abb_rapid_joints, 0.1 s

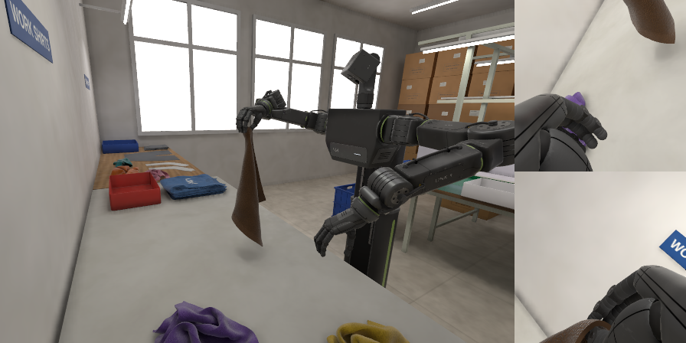R joints 104 36 -89 109 44 -59 69, 598 -23 442, 47 18 -87, 81 30 50, 0, tips 14 37 101, 17 50 105, 4 49 104, -11 45 102, -23 47 92. L joints 94 71 -113 92 109 -37 -29, 536 347 181, 0 0 -100, -77 63 0, 45, tips 12 -11 104, 18 -68 105, 4 -68 105, -11 -68 102, -23 -70 92. Torso joints 794. Base. Camera 981 732 514, -48 -84 -24, -87 49 3
T_ROB_R: MoveAbsJ [103.6,35.9,-89.1,108.8,43.7,-58.6,68.9], vmax, fine, tool0;
T_ROB_R: g_MoveTo 0.0;
T_ROB_R: Set_thumb [13.8,37.4,101.3];
T_ROB_R: Set_index [17.5,50.0,104.9];
T_ROB_R: Set_middle [3.9,49.2,104.2];
T_ROB_R: Set_ring [-10.7,45.2,102.0];
T_ROB_R: Set_little [-23.1,47.2,91.8];
T_ROB_L: MoveAbsJ [94.2,70.7,-112.6,92.4,108.9,-36.8,-29.4], vmax, fine, tool0;
T_ROB_L: g_MoveTo 44.7;
T_ROB_L: Set_thumb [12.3,-10.8,104.4];
T_ROB_L: Set_index [18.1,-68.1,104.9];
T_ROB_L: Set_middle [3.6,-68.1,105.0];
T_ROB_L: Set_ring [-10.6,-68.4,101.8];
T_ROB_L: Set_little [-23.2,-70.3,91.8];
Set_torso [793.6];
Set_base [0.0,0.0,0.0];

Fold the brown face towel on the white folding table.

T_ROB_R: MoveAbsJ [103.6,35.9,-89.1,108.9,43.6,-58.7,69.0], vmax, fine, tool0;
T_ROB_R: g_MoveTo 0.3;
T_ROB_R: Set_thumb [14.7,48.4,96.2];
T_ROB_R: Set_index [17.0,39.4,100.9];
T_ROB_R: Set_middle [3.2,46.1,102.3];
T_ROB_R: Set_ring [-10.7,45.6,102.0];
T_ROB_R: Set_little [-22.6,47.7,91.8];
T_ROB_L: MoveAbsJ [94.4,73.9,-114.3,99.4,103.1,-29.1,-15.6], vmax, fine, tool0;
T_ROB_L: g_MoveTo 44.8;
T_ROB_L: Set_thumb [12.4,-10.6,104.4];
T_ROB_L: Set_index [18.1,-67.4,104.9];
T_ROB_L: Set_middle [3.7,-68.3,105.0];
T_ROB_L: Set_ring [-10.5,-69.0,101.9];
T_ROB_L: Set_little [-22.9,-70.7,91.8];
Set_base [0.0,0.1,0.0];
